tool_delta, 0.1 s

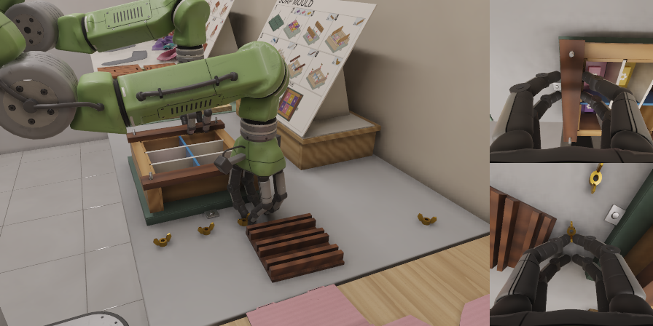R 17 390 579, -2 100 2, -72 -3 69, 1, tips 18 -8 147, 18 9 147, -18 8 147, -18 -9 146. L -120 324 841, 0 100 0, 37 0 -93, 30, tips 19 23 146, 18 -23 146, -18 -23 147, -18 23 146. Base. Camera 407, 0 45 89, 100 1 0

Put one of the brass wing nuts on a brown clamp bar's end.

R500500500500500500499t500500499i500499500m500496500r500503500 L500500498500500500503t500502500i500498500m500498500r500502500 B500500500
